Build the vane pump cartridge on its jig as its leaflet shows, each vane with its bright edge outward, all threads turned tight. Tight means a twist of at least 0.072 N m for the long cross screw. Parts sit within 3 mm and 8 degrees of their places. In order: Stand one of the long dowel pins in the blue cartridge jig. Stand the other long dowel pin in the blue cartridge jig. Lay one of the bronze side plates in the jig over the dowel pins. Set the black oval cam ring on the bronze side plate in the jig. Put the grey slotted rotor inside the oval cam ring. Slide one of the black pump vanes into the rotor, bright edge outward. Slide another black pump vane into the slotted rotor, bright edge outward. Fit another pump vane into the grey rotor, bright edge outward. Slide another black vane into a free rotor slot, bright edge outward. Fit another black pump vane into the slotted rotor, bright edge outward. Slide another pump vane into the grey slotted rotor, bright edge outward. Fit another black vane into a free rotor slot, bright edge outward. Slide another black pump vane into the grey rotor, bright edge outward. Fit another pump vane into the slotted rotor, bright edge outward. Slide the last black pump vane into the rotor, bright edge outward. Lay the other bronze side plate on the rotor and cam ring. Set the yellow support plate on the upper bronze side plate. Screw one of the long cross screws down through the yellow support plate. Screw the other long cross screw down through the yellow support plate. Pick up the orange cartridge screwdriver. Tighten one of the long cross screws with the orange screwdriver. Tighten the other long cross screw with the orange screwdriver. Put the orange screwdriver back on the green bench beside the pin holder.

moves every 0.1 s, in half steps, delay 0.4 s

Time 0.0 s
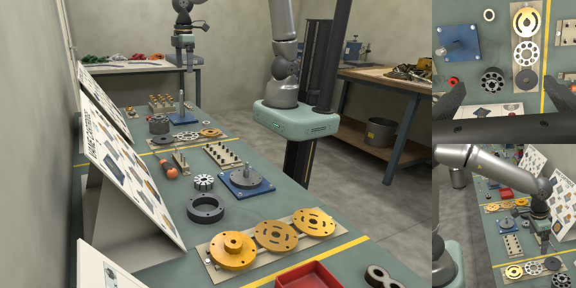C525 R468545523500600500543500410110e550452539

hold
B500505500
B500517500
B501533500
B501545500
B500552500
B501552500
B501546500
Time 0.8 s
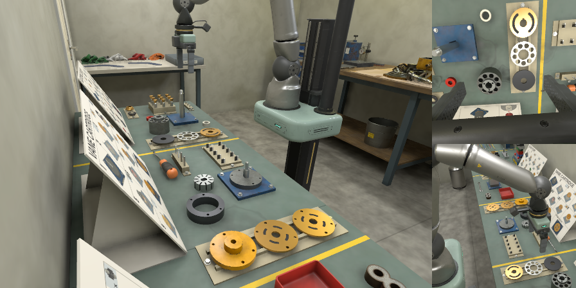C525 R471545516500600500543500410110e553452532

B501535500
B501520500
hold
hold
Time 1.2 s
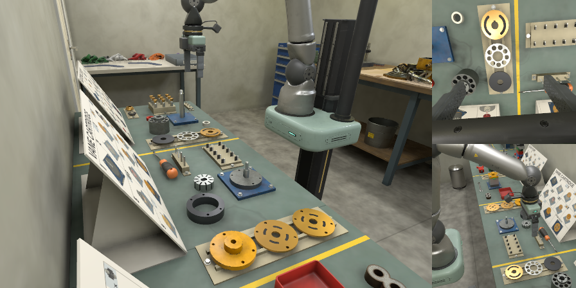C525 R481546495500600500543500410110e563452512

hold
hold
hold
hold
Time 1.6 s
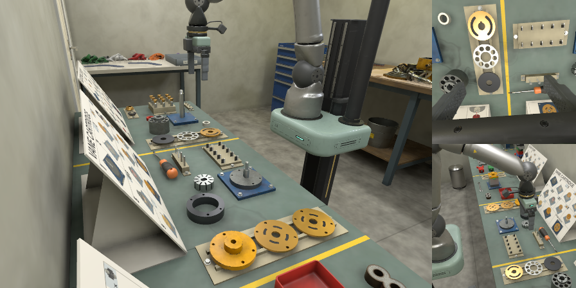C525 R483545491500600500543500410110e565452507

hold
R498512486500500500460
R494524468500500500460
R488540446500500500460
R484550428500502500460
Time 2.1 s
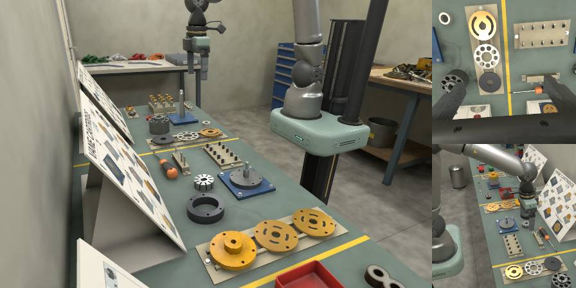C525 R483545491500600500543500410110e565452507

R482560414500502500460
R481564406
R480564403
R479564404
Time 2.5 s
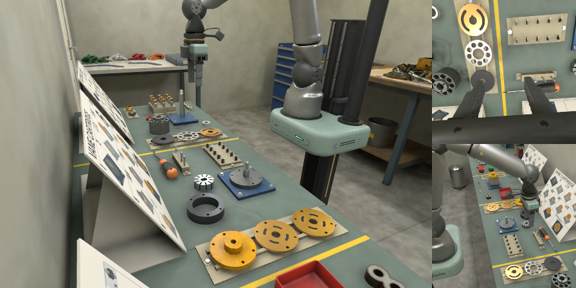C525 R480554480500600500542500409029e558454502

R482564414500502500500
R485564426
R489564447
R492564467
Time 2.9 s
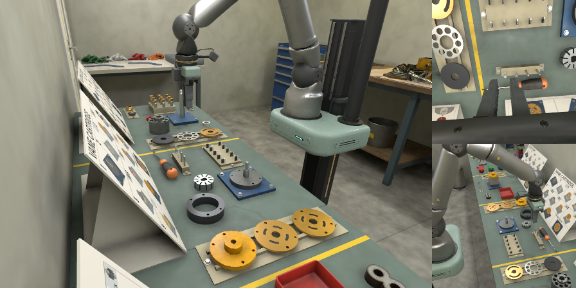C525 R475568458500600501542500409016e545462491

R498562483
R499556494
R499544502
R499532502
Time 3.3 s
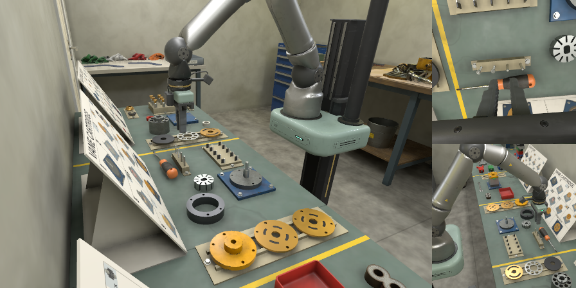C525 R472583446500600501541500409016e536470481

R502520501
R500510500
R500504500
hold
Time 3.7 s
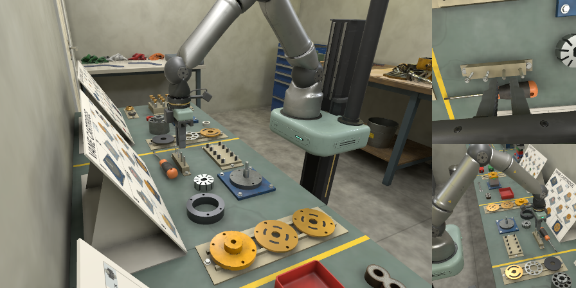C525 R472593445500600501541500409016e531475479

hold
hold
R500504500
R500510500
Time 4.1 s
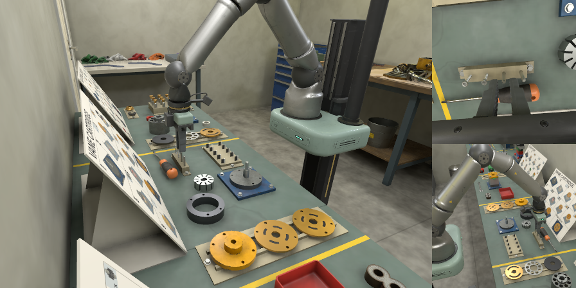C525 R472595445500600500541500409016e531475478

R499518502
R499522502
R500520500
R501514498
R500508500
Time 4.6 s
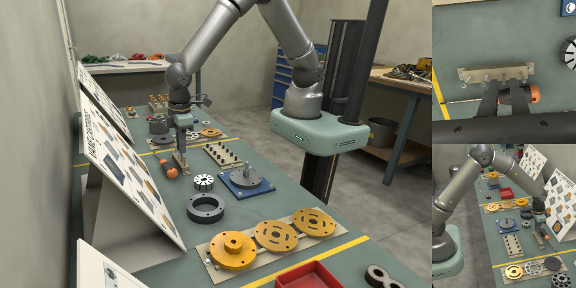C525 R472597446500600500541500409016e530477478

R500504500
R500502500
hold
hold
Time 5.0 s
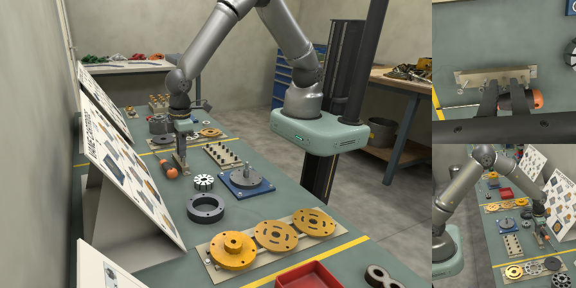C525 R472600446500600500541500409016e529478477

R500500500500500500484
hold
hold
hold
R500498500
